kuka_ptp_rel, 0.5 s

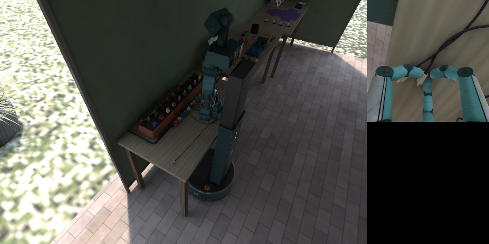R joints 75 -20 115 -39 -108 -78, 57 -165 823, 0 1 -100, 100 -9 0, 16, tips 0 -21 136, 12 7 136, -12 7 137. Torso joints 762. Base. Camera -397 1081 2154, 37 -57 -73, -85 -53 -1

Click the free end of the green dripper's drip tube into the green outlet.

GRIP(5.7)
SET_index({index_x -5.4, index_y -3.6, index_z 0.2})
SET_middle({middle_x 6.1, middle_y -3.9, middle_z 0.1})
